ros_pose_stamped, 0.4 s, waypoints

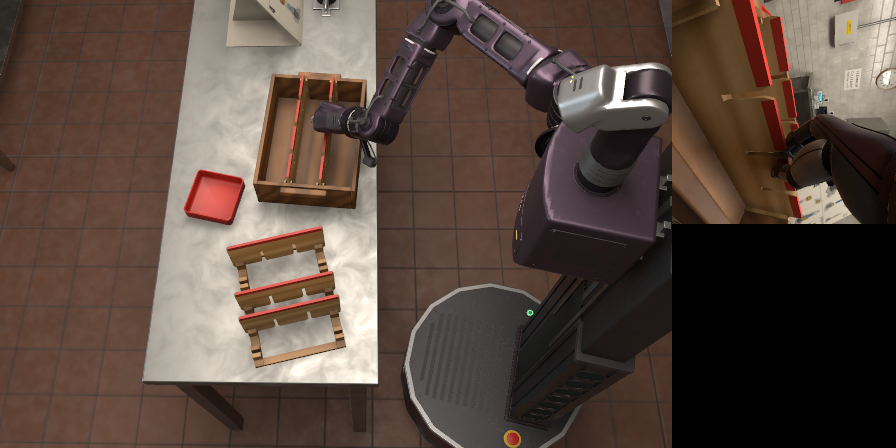R 530 -265 97, 19 -59 -78, 98 20 9, 0, tips 12 34 104, 20 47 106, 6 47 105, -9 36 47, -19 36 42. Base. Camera 261 528 1370, 14 -40 -91, -97 -25 -4
pose: {position: {x: 0.5297, y: -0.2647, z: 0.0968}, orientation: {x: 0.610, y: 0.721, z: -0.172, w: 0.280}}
gripper: {position: 0.0002}
thumb: {thumb_x: 0.0120, thumb_y: 0.0338, thumb_z: 0.1045}
index: {index_x: 0.0204, index_y: 0.0465, index_z: 0.1057}
middle: {middle_x: 0.0065, middle_y: 0.0467, middle_z: 0.1048}
ring: {ring_x: -0.0089, ring_y: 0.0362, ring_z: 0.0467}
little: {little_x: -0.0185, little_y: 0.0356, little_z: 0.0425}
base: {forward: 0.0000, left: 0.0000, turn_left: 0.000}

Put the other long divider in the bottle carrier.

pose: {position: {x: 0.5306, y: -0.2627, z: 0.1244}, orientation: {x: 0.609, y: 0.723, z: -0.172, w: 0.278}}
gripper: {position: 0.0299}
thumb: {thumb_x: 0.0129, thumb_y: 0.0157, thumb_z: 0.1036}
index: {index_x: 0.0205, index_y: 0.0623, index_z: 0.1047}
middle: {middle_x: 0.0052, middle_y: 0.0627, middle_z: 0.1048}
ring: {ring_x: -0.0079, ring_y: 0.0332, ring_z: 0.0497}
little: {little_x: -0.0176, little_y: 0.0336, little_z: 0.0455}
base: {forward: 0.0001, left: -0.0002, turn_left: 0.000}
